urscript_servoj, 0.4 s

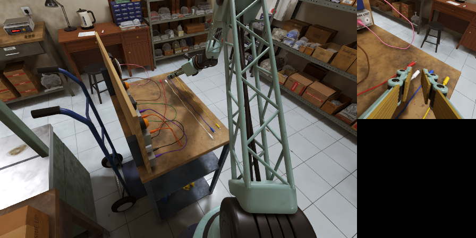R joints 28 56 91 91 43 43, 1012 -269 928, 68 41 -61, 52 -85 0, 24. Torso joints 155. Camera 51 173 1585, 61 -31 -72, -46 -89 0
servoj([0.4953, 0.9812, 1.5922, 1.5839, 0.7497, 0.7442])
rq_move(220)
set_torso([0.155])

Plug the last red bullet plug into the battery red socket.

servoj([0.4262, 0.9631, 1.7497, 2.1209, 0.6943, 0.4399])
